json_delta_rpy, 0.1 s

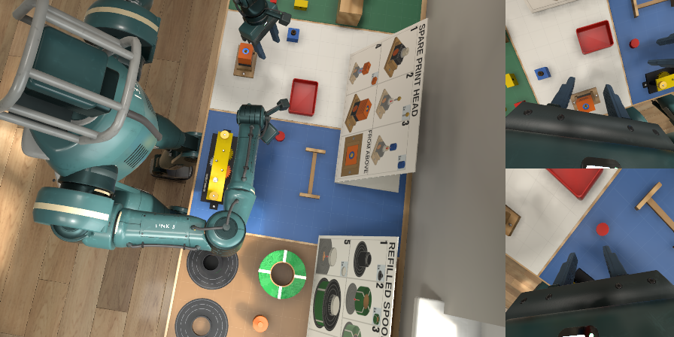R 398 129 86, 14 19 -97, 81 -59 0, 48. L 376 341 176, 31 -16 -94, -49 -87 -1, 54. Base. Camera 424 -274 1368, -3 22 -98, 99 16 1

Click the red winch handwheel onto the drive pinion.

{"right": {"position": {"x": 16.3, "y": 3.7, "z": -6.8}, "rotation": {"roll": 1.5, "pitch": -1.3, "yaw": 0.3}}}
